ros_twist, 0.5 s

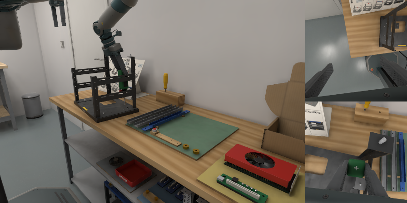R 568 -165 1032, 38 -8 -92, -6 -100 6, 42. L 472 400 1306, 0 0 -100, 0 -100 0, 128. Base. Camera -76 -1058 1219, 67 68 -31, 71 -70 0

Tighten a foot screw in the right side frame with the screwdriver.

right_twist: {linear: {x: 0.001, y: 0.000, z: 0.018}, angular: {x: 0.00, y: 0.00, z: 0.00}}
right_gripper: {position: 0.032}
left_twist: {linear: {x: 0.000, y: 0.000, z: 0.000}, angular: {x: 0.00, y: 0.00, z: 0.00}}
left_gripper: {position: 0.128}
cmd_vel: {linear: {x: 0.000, y: 0.000}, angular: {z: 0.000}}
